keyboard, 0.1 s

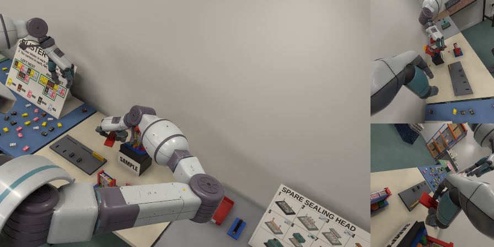R -146 1080 1075, -3 95 31, -98 -9 19, 17, tips 25 32 133, 26 83 135, 9 55 78. L -396 947 1248, 0 100 -1, -96 0 29, 17, tips 22 -32 153, 23 -84 155, 9 -55 93. Base. Camera 1274, 11 66 75, 99 -17 0

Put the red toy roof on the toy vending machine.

R> a1 f8 s21 q8 j1 x15 L> x1
